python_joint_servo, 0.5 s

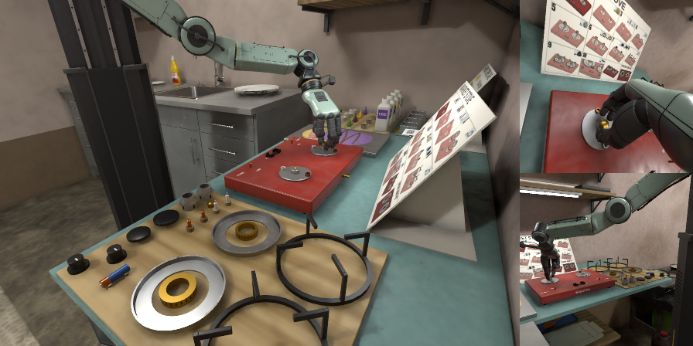R joints -85 44 37 -38 -78 90, 257 664 85, 0 0 -100, 100 4 0, 28, tips 19 32 149, 31 79 150, 8 79 150, -14 49 79. Torso joints 755. Base. Camera 1005 258 373, -88 21 -43, 26 97 -4
arm.servo_j([-1.485, 0.772, 0.640, -0.658, -1.370, 1.567])
arm.gripper.move(0.028)
arm.move_thumb(0.019, 0.032, 0.149)
arm.move_index(0.031, 0.079, 0.150)
arm.move_middle(0.008, 0.079, 0.150)
arm.move_ring(-0.014, 0.049, 0.079)
torso.move(0.755)
base.move(0.000, 0.000, 0.000)

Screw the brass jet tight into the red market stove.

arm.servo_j([-1.426, 0.541, 1.062, -0.511, -1.187, 0.942])
arm.move_ring(-0.014, 0.049, 0.080)
